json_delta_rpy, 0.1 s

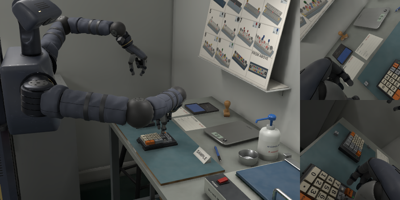R 542 -2 64, -1 6 -100, -13 99 6, 14, tips 14 27 125, 16 67 125, 6 44 74, -10 41 66, -21 39 59. L 501 297 222, -8 2 -100, -97 21 8, 11, tips 15 -28 125, 15 -65 126, 6 -44 74, -10 -40 66, -21 -39 59. Base. Camera 143 -1485 793, 21 91 -36, 97 -23 1

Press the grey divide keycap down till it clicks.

{"right": {"position": {"x": 0.3, "y": 2.7, "z": -1.6}, "rotation": {"roll": 1.0, "pitch": -0.4, "yaw": 0.0}}, "left": {"grip": 0.11}}
